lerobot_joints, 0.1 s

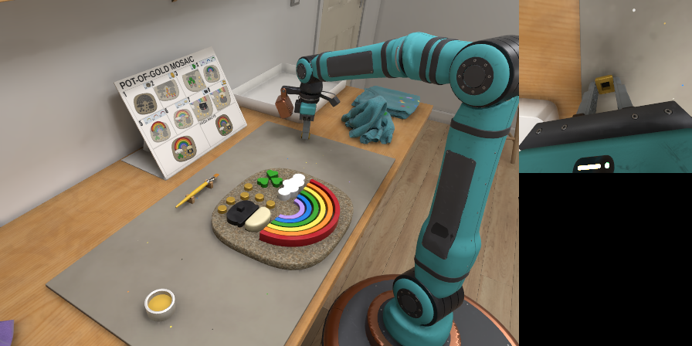R joints 10 0 111 0 69 -47, 626 -96 31, -1 1 -100, -61 79 1, 29. Camera -124 783 645, 61 -55 -57, -65 -76 2
{"j1.pos": 9.7, "j2.pos": 0.0, "j3.pos": 111.4, "j4.pos": 0.3, "j5.pos": 68.9, "j6.pos": -47.4, "grip.pos": 26}

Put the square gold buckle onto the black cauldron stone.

{"j1.pos": 7.5, "j2.pos": -2.4, "j3.pos": 109.4, "j4.pos": 0.2, "j5.pos": 73.0, "j6.pos": -44.8, "grip.pos": 0}
